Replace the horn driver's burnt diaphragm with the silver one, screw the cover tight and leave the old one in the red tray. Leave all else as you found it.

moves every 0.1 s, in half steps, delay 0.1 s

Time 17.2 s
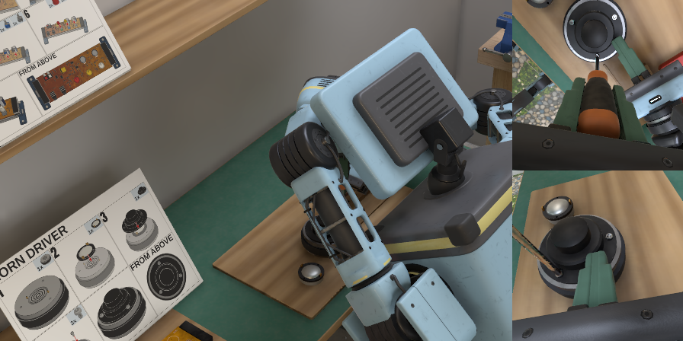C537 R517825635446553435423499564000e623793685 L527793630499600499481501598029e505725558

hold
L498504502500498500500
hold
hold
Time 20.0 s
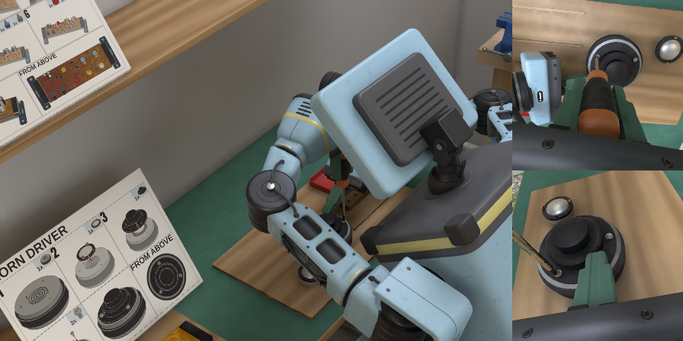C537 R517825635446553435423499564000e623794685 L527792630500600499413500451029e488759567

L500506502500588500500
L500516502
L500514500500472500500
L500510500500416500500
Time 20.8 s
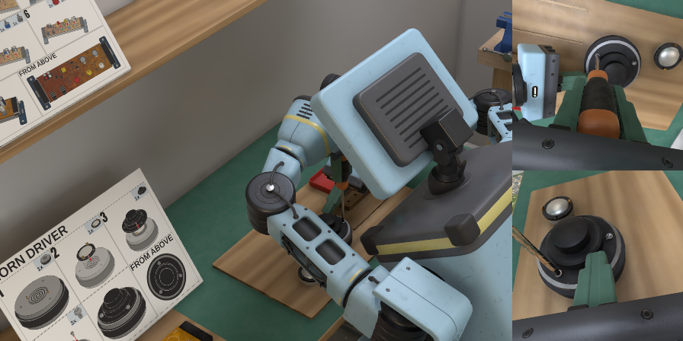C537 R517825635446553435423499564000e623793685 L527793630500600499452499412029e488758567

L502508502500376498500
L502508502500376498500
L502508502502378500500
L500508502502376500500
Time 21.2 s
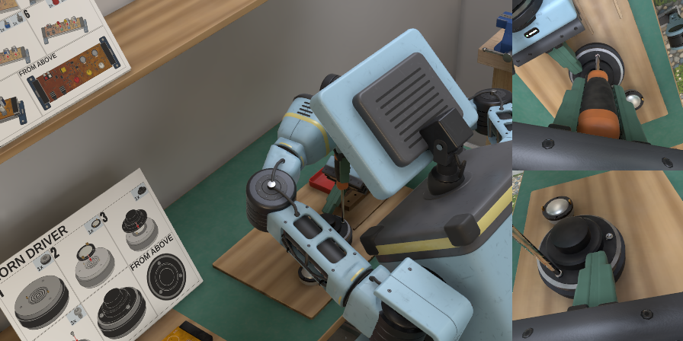C537 R517825635446553435423499564000e623794685 L527793630500600500539500408029e488755566

L500508502502376498500
L500508502502376498500
L500508502502376500500
L500508504502378500500
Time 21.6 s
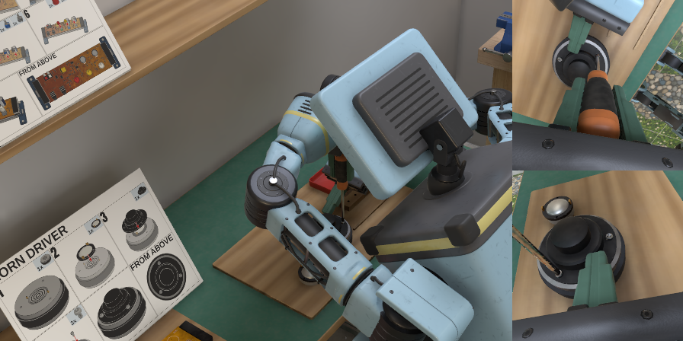C537 R517825635446553435423499564000e623793685 L527793630499600501596501473029e488752564

L500508504502378500500e505476492
L500508504502374500500e505474490
L500508502502376500500e505478492
L498508502502378500500e507476492
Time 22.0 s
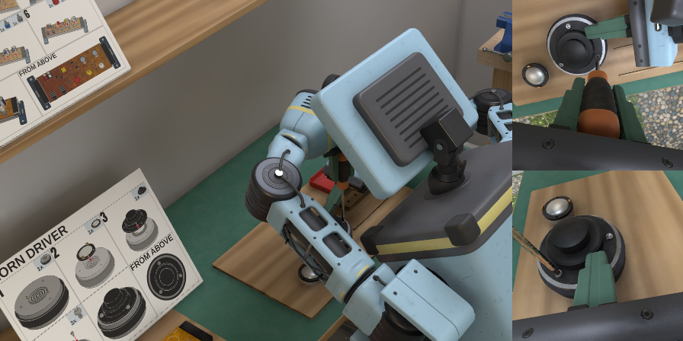C537 R517825635445553435423499564000e623793685 L527793630499600500581501558029e490747563

L498508502502378500500
L498508502500376500500
L500508502500376502500
L500508502500378502500
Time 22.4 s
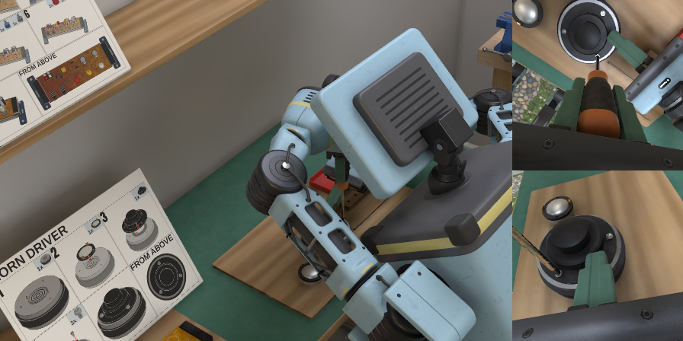C537 R517825635446553435423499564000e623793685 L527793630499600500506500600029e492741562

L500508502500410502500
L498508502500458500500
hold
hold
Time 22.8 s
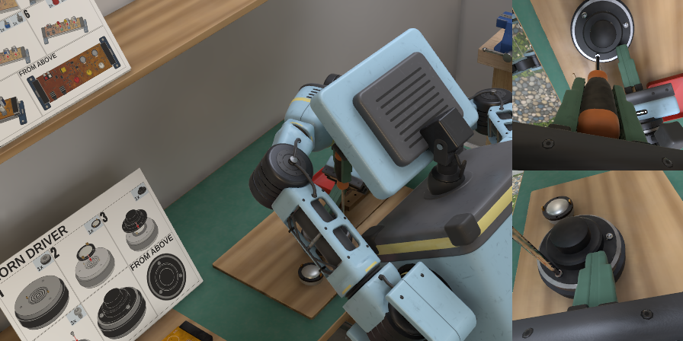C537 R517825635446553435423499564000e623793685 L527793630499600499467500594029e494739561

L498498500
L498492500500508500500
L498490500500548500500
L500496502500594498500
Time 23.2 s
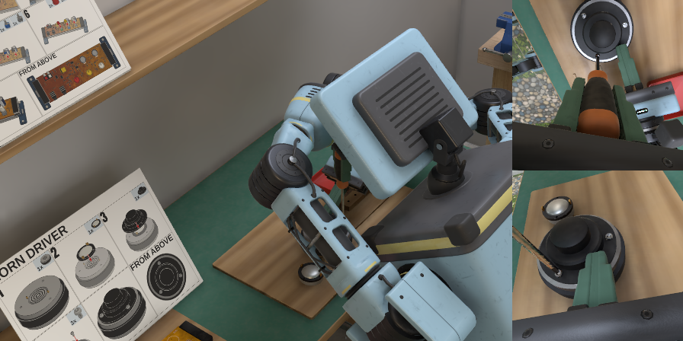C537 R517825635446553435423499564000e623793685 L527792630498600499481500598029e493739561

L500500502500616498500
L500500502500620500500
L500500502500622500500
L500500502500622500500
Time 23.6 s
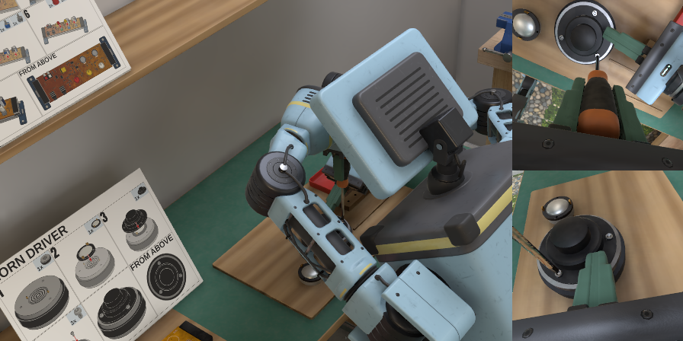C537 R517825635446553435423499564000e623793685 L527791630499600501564500577029e490745563

L498500502500620498500e492518503
L500500500498620498500
L500500500500620500500
L500502502500622500500
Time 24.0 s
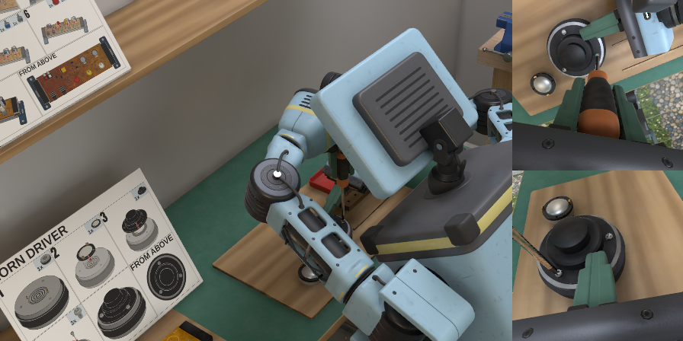C537 R517825635446553435423499564000e623793685 L528791630500600501600500499029e489750564

L498502502500622500500
L500502502498620498500
L500500500500620498500
L500500500500622500500
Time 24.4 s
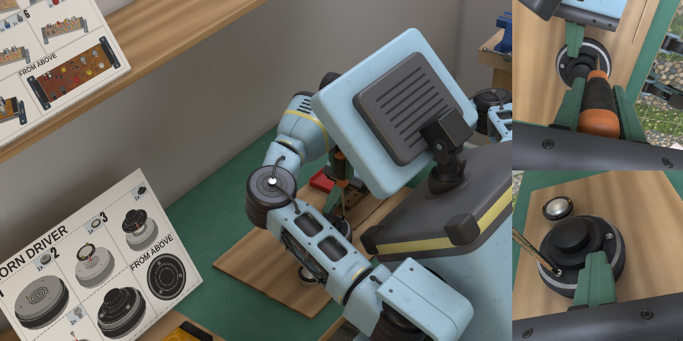C537 R517825635446553435423499564000e623793685 L527792630501600500562500422029e488755565

L500500500500622500500
L500502502498622500500
L498500502498622500500
L498500500498622498500
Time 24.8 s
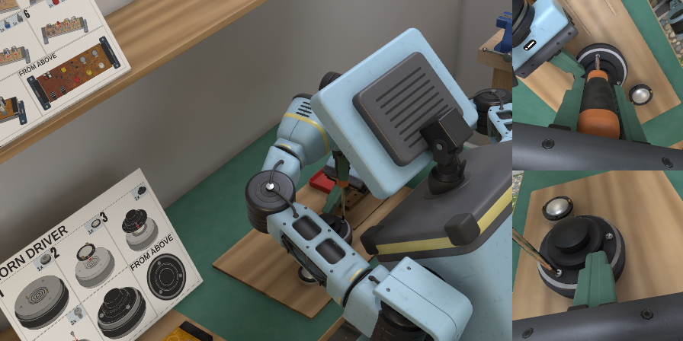C537 R517825635446553435423499564000e623793685 L527792630501600499477499403029e488759567

L500500500500620498500
L500500502500620500500e502506502
L500500502500622500500
L498502502498614500500
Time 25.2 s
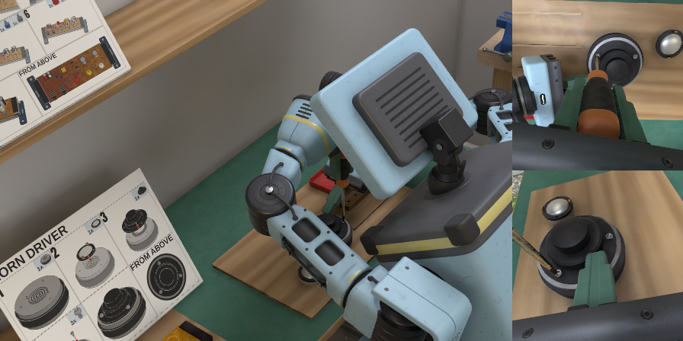C537 R517825635446553435423499564000e623794685 L527791630500600499410500457029e489761568

L498510500498572500500e498502498
L498516500500518500500e494496494
L498512500500454500500e494496494
L500510502500406500500e496492494
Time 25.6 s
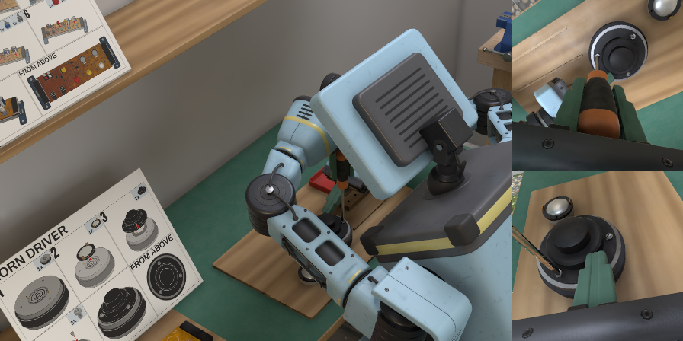C537 R517825635446553435423499564000e623794685 L527793630500600499404500474029e488760567

L500510502500382500500
L500508502500378500500
L500508502500376500500
L500508502500376500500
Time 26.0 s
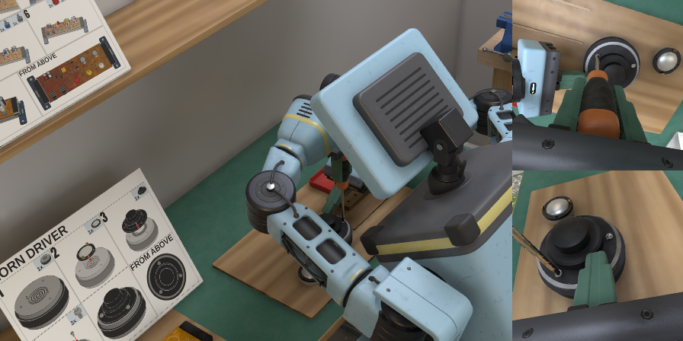C537 R517825635446553435423499564000e623793685 L527793630500600499458499409029e488757566

L500508502500378500500
L500508502502376500500
L500508500502376500500
L500508502502378500500
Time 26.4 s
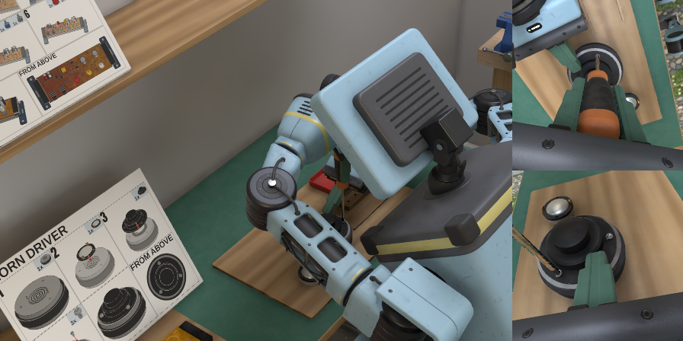C537 R517825635446553435423499564000e623793685 L527793630500600500544500410029e488754565

L500508502500376500500e501482492
L500508502500376498500e503476492
L500508502502376500500
L500508502500376500500
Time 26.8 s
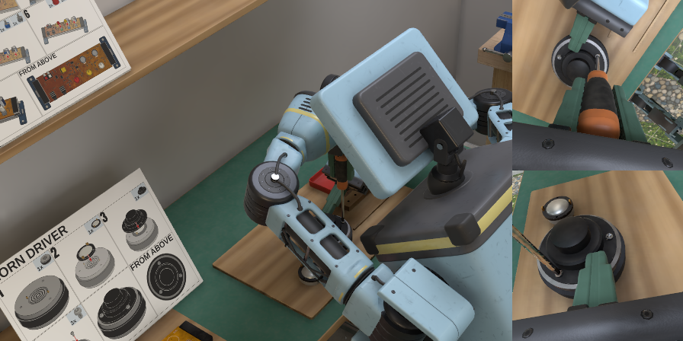C537 R517825635446553435423499564000e623793685 L527793630500600501598501480029e489749563

L500508502500378500500
L500508502500376500500
L500508502502378500500
L500508502502378500500e511474493
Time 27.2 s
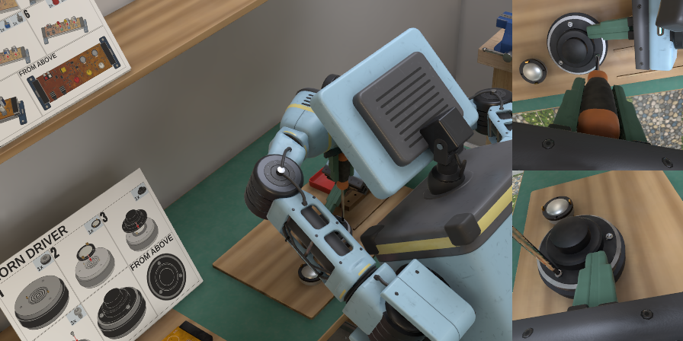C537 R517825635446553435423499564000e623793685 L527793630499600500577501564029e491745562

L500508502500378500500e515470493
L500506502500376500500
L500506502500376500500
L500506502500384502500
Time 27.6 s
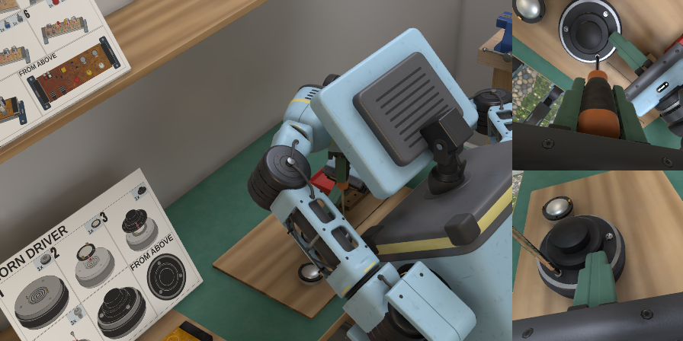C537 R517825635446553435423499564000e623793685 L527793630499600500499500600029e494738561

L500506502500426500500
L500506500500470500500
hold
hold
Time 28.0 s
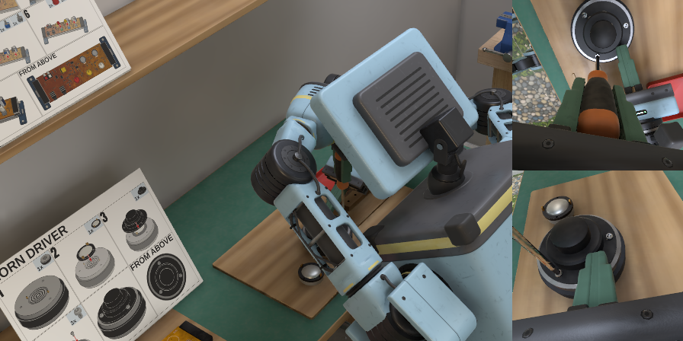C537 R517825635446553435423499564000e623793685 L527793630498600499466500594029e495736560

L498498502
L498492502500508500500
L500490502500550500500
L500496502500594500500
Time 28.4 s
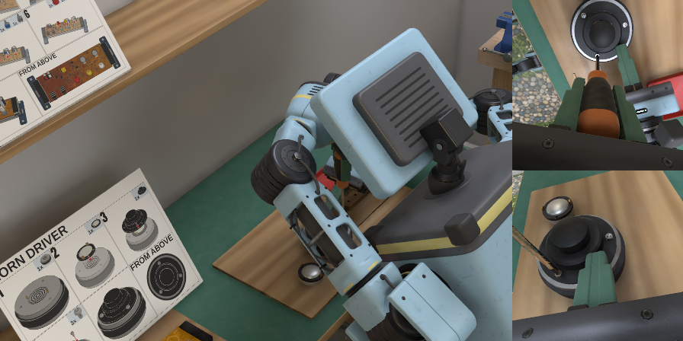C537 R517825635446553435423499564000e623793685 L527791630498600500481500598029e495737560

L498500502498616498500
L498500500498622498500
L500500500500622500500
L500502502500620500500
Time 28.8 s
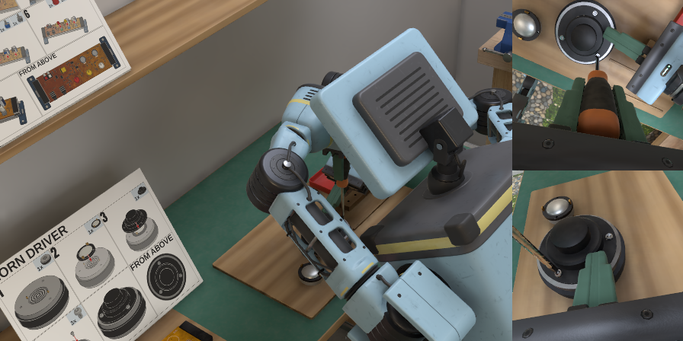C537 R517825635446553435423499564000e623793685 L527791630499600500563501578029e491743562

L500502502500622498500e492520505
L500500502500622498500
L500500502500622498500
L500502502500620500500
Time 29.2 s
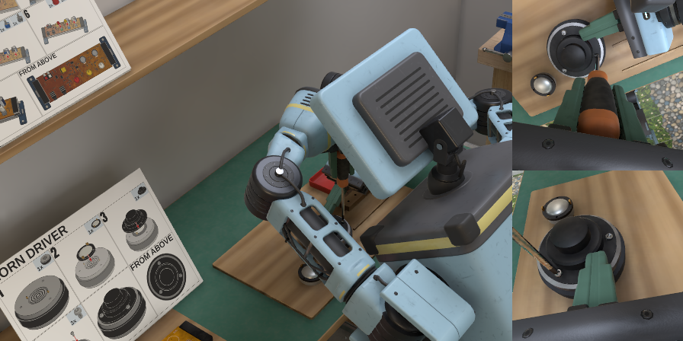C537 R517825635446553435423499564000e623793685 L527791630500600501600500499029e489748563

L500502500500620500500
L500500500500620500500
L500500500500620498500
L500500500498620500500
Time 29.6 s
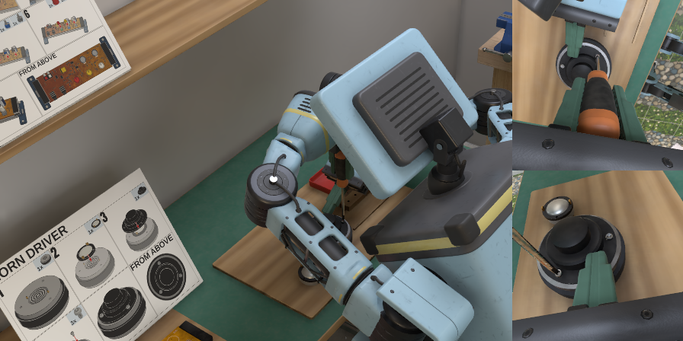C537 R517825635446553435423499564000e623793685 L527791630501600501562500421029e488753564

L500500502498622500500
L500500502500622500500
L498502500500622498500e500514506
L498500500498622498500
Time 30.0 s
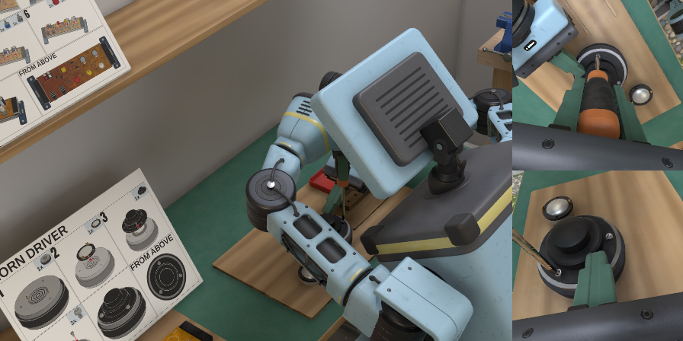C537 R517825635446553435423499564000e623793685 L528791630501600500477500403029e488757566

L498500502498622500500
L500500502500620500500
L500500500500620500500
L498502500500614500500
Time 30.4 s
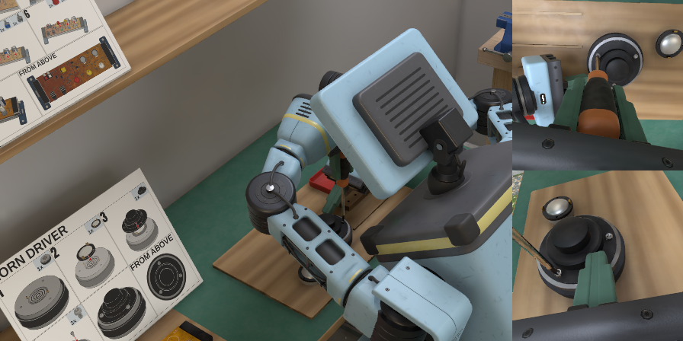C537 R517825635446553435423499564000e623793685 L527791630500600499410500457029e489760568

L500510502500572500500e498500498
L500518502498520500500e498494496
L498512500500454500500e496494496
L500510500500404500500e495492492
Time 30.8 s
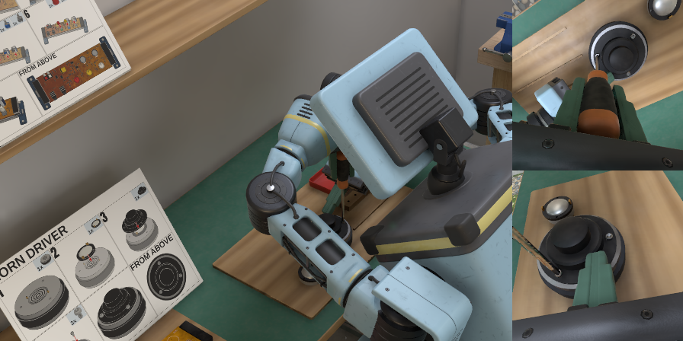C537 R517825635446553435423499564000e623793685 L527793630499600499404499474029e488759567

L500510502500382498500
L500508502500378500500
L500508502500376500500
L500508502500378498500
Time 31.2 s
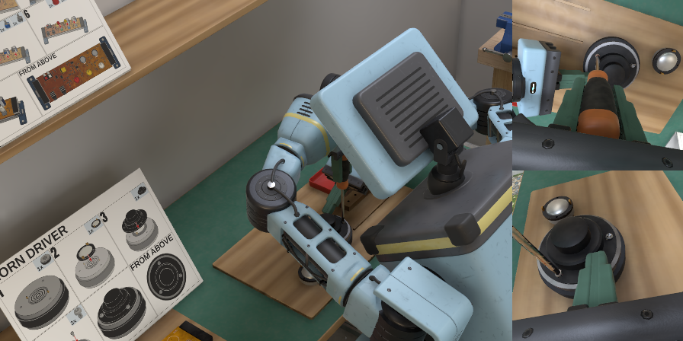C537 R517825635446553435423499564000e623793685 L527793630500600499459499409029e488756566

L500508502500378498500
L500508502502376500500
L502508502502376500500e501480492
L500508502502376500500e499478488
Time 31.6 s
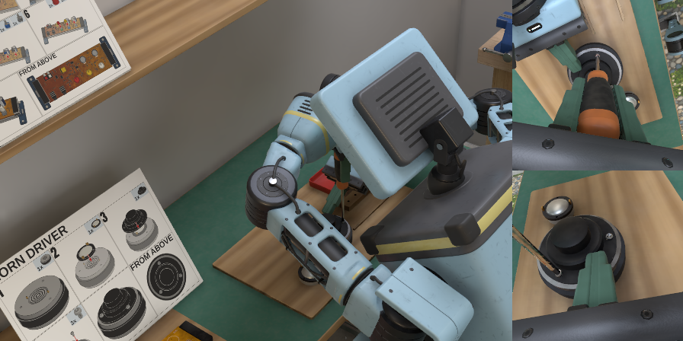C537 R517825635446553435423499564000e623793685 L527793630500600500545500411029e488752565

L500508502502376500500e501480490
L500508502502376500500e503480492
L500508502502378500500e504480494
L498508502502376500500e505478492
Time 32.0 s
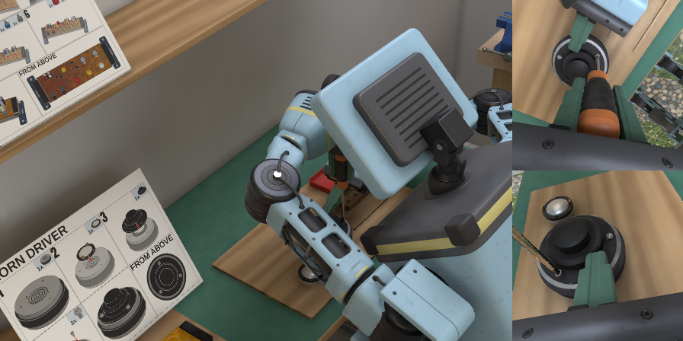C537 R517825635446553435423499564000e623793685 L527793630499600501598501479029e490747563

L498508502502376500500e507476492
L498508502500376500500e509476493
L500508502500376500500e512474495
L500508502500376500500e514474495
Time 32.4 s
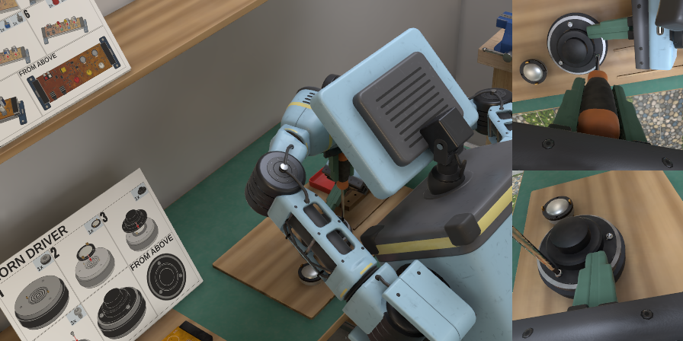C537 R517825635446553435423499564000e623793685 L527793630499600500577501563029e492742561

L500508502500376500500
L500508502500376500500
L500508502500376502500
L500508500500386502500
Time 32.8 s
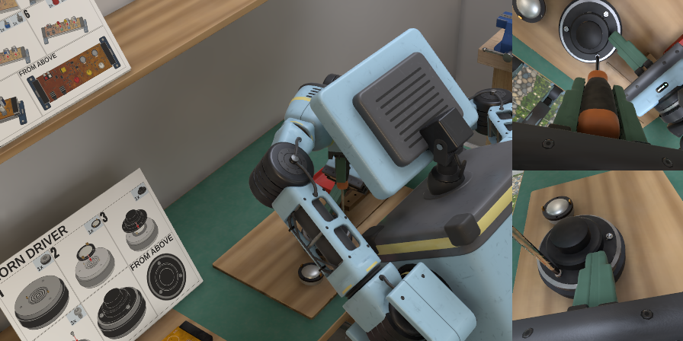C537 R517825635446553435423499564000e623793685 L527793630499600499498501600029e495736560

L498508500500428500500
L498508502500470500500
hold
hold
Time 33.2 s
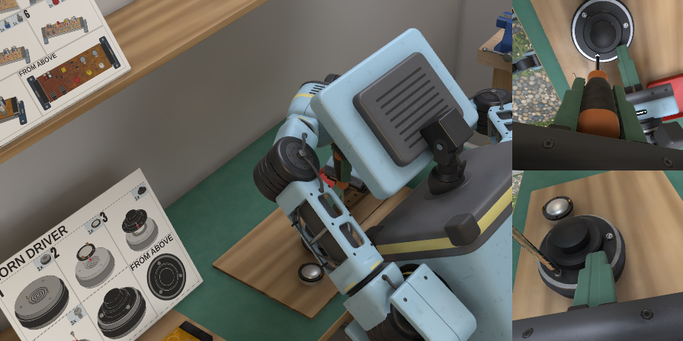C537 R517825635446553435423499564000e623793685 L527793630499600499467500594029e497734560

L500498500
L500490500500508500500e494508502
L498490502500550500500e484524505
L498496502500594498500
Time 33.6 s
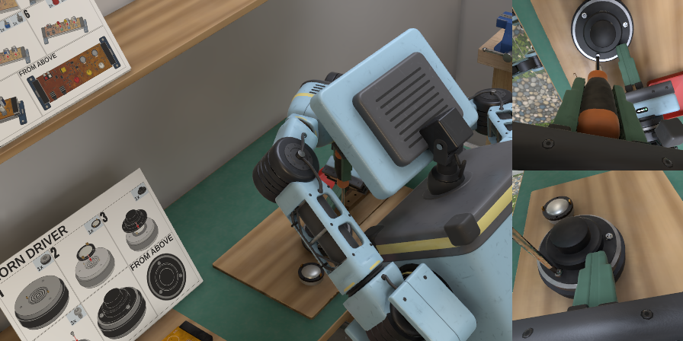C537 R517825635446553435423499564000e623793685 L528791630498600499481500598029e495736560

L498500502500616498500
L498500502500620500500
L500500502500622500500
L500502502500620500500
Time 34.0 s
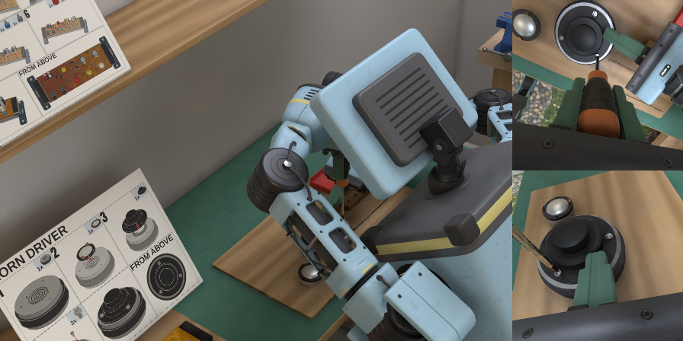C537 R517825635446553435423499564000e623793685 L527791630499600501563500577029e491743562

L500502502500614500500e492518503
L500500502498610500500e496508500
L500500500498612498500
L500500500500616498500
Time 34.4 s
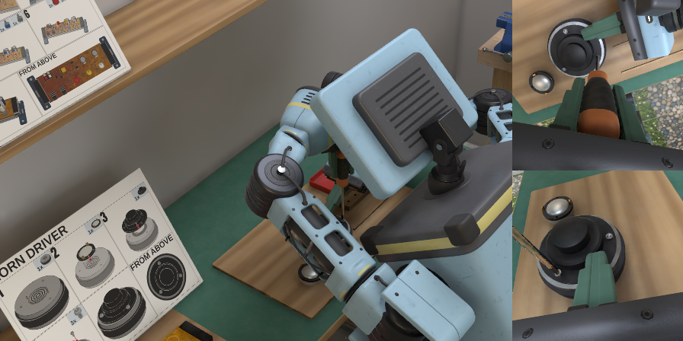C537 R517825635446553435423499564000e623793685 L527791630500600501600500505029e490746563

L498502502500620500500
L500500502500622500500
L502500500498620498500
L500500500500622498500e496516504
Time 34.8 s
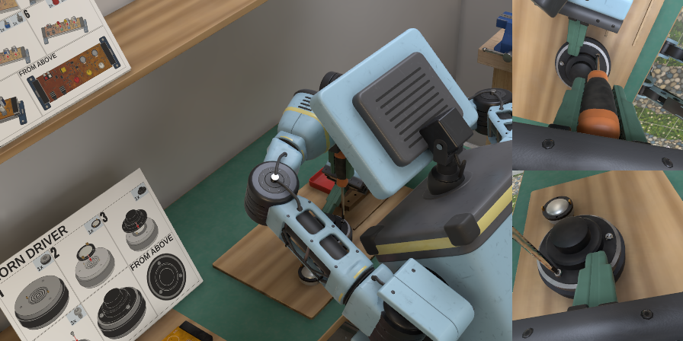C537 R517825635446553435423499564000e623793685 L528791630501600501567500426029e489752564

L498502500500622500500
L500500502500620500500
L500502502498620500500
L500500502498620500500
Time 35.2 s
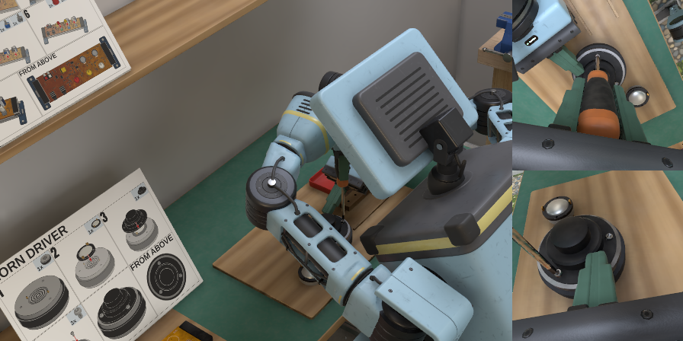C537 R517825635446553435423499564000e623793685 L528791630501600500484500401029e488755566

L498500500498622498500
L498500500500622498500
L498502500500622500500
L500502502500620500500
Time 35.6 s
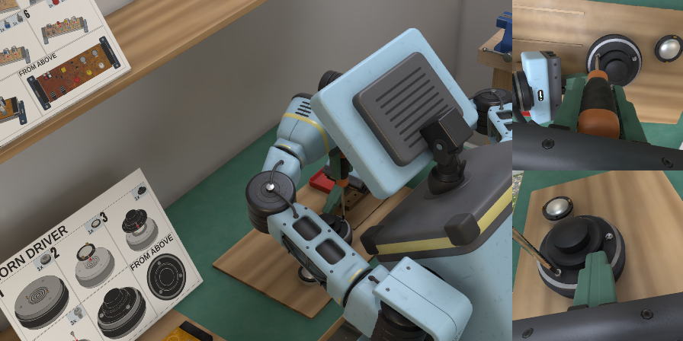C537 R517825635446553435423499564000e623793685 L527791630500600499413500451029e489759567

L500506502500586500500
L500514500
L498514500500472500500
L500510502500416500500
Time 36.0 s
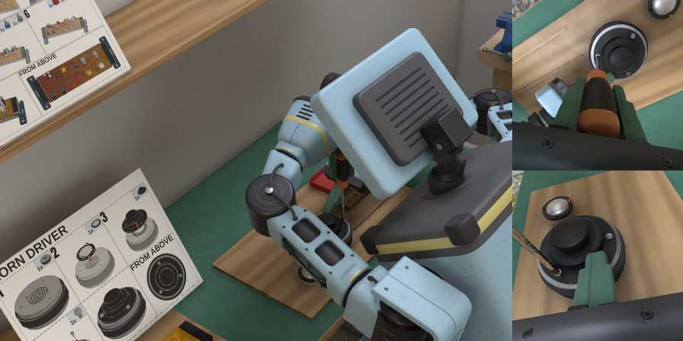C537 R517825635446553435423499564000e623793685 L527792630500600499402500478029e488761568

L500510502500386500500
L500508502500380500500
L500508502500376500500
L500508502500376500500
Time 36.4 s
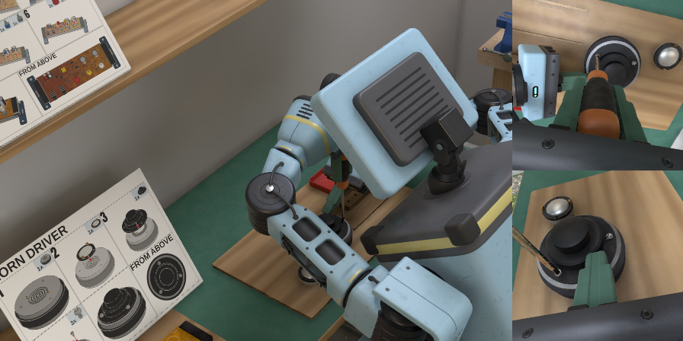C537 R517825635446553435423499564000e623793685 L527793630500600499452499412029e488759567

L500508502500376500500
L500508502502378498500
L500508502502376498500
L500506502502376500500
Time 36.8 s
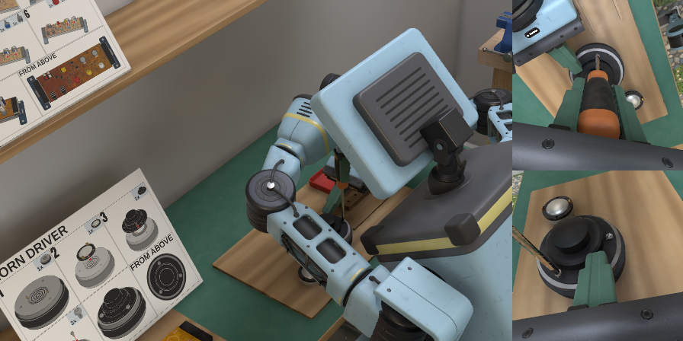C537 R517825635446553435423499564000e623793685 L527793630500600500538500408029e488756566

L500506502500376500500
L500506502502378500500
L500506502502376500500
L500506502502376500500
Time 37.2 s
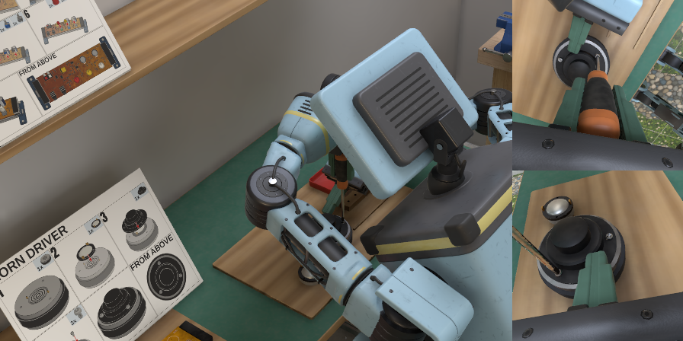C537 R517825635446553435423499564000e623793685 L527793630499600501596501472029e488753565

L498506502502376500500
L498506502502376500500
L498506504500376500500e507476492
L500506502500376500500
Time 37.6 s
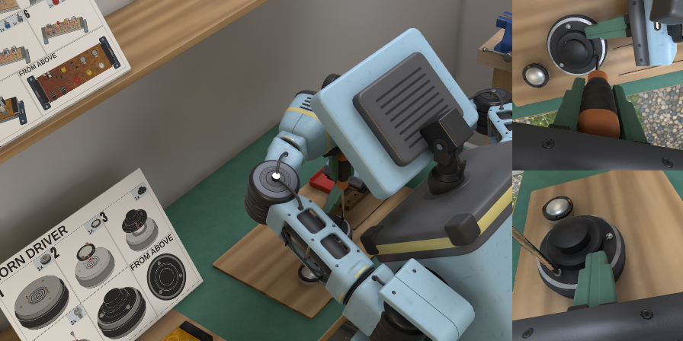C537 R517825635446553435423499564000e623793685 L527792630499600500581501558029e489748563

L500506502500376502500
L500506502502378502500
L498506502502376500500
L498506502502378500500
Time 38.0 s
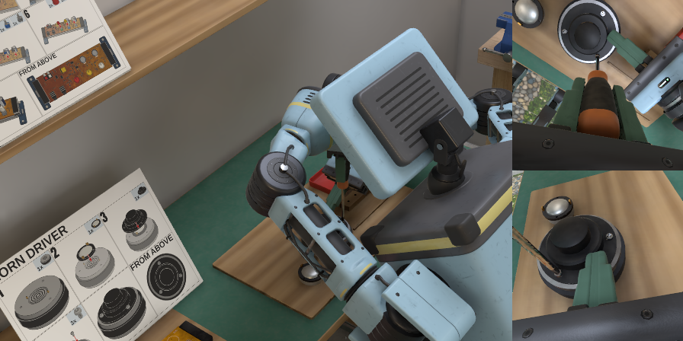C537 R517825635446553435423499564000e623793685 L527792630498600500505500600029e491743562

L500506502500412500500
L500506502500458500500
hold
L498506502500498500500
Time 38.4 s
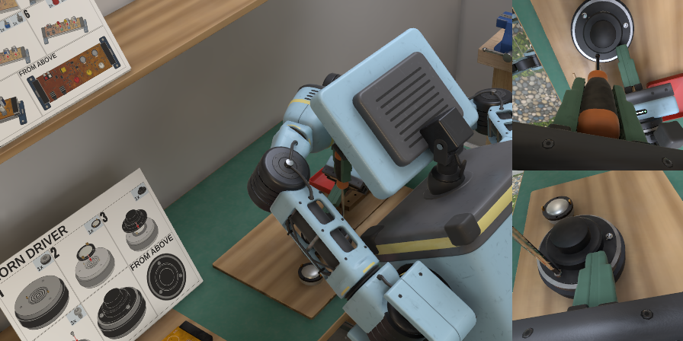C537 R517825635446553435423499564000e623793685 L527792630499600499467500594029e493741562

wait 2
L500500502
L500492502500504500500
L498490502500544500500
L498494502500592500500e494512502
